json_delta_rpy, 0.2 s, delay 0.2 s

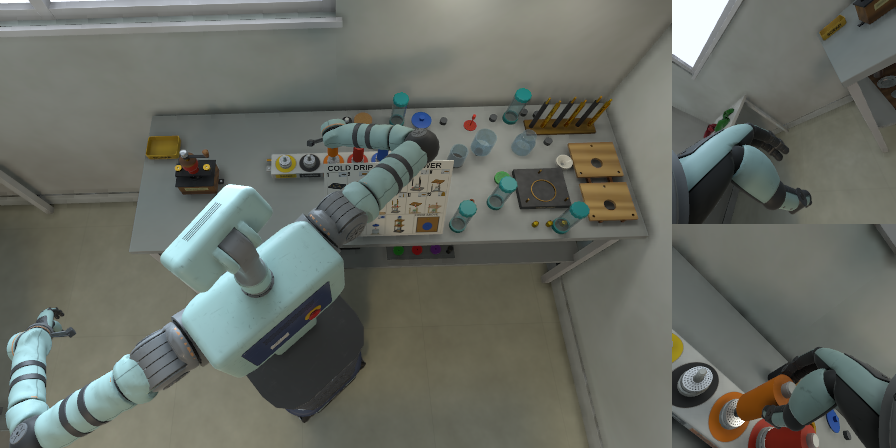R 368 -514 176, 0 0 -100, 73 -69 0, 32, tips 13 17 104, 18 62 105, 3 62 105. L 435 492 141, 0 0 -100, -99 13 0, 51, tips 13 -8 105, 18 -71 106, 4 -71 105. Base. Camera -284 33 1419, 30 -26 -92, -66 -75 -1

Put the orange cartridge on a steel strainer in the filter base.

{"right": {"position": {"x": -0.7, "y": 1.0, "z": -4.0}, "rotation": {"roll": -1.6, "pitch": -0.2, "yaw": 0.0}, "grip": 0.21, "thumb": {"thumb_x": 2.1, "thumb_y": 18.0, "thumb_z": -11.0}, "index": {"index_x": -0.1, "index_y": -12.1, "index_z": -5.0}, "middle": {"middle_x": 0.1, "middle_y": -6.1, "middle_z": -3.0}}}
